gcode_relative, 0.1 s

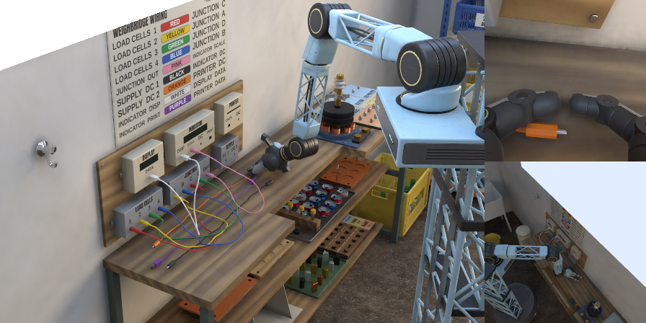R 510 -628 811, 61 -55 -57, -58 -80 16, 7, tips 0 -17 158, 30 124 158, 0 14 160, -30 123 159. Base. Camera 537 1766 2041, 1 -89 -45, -100 -1 1

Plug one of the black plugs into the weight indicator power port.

G91 G1 X-6.5 Y4.1 Z0.0 A0.0 B0.0 C0.0 S8.2
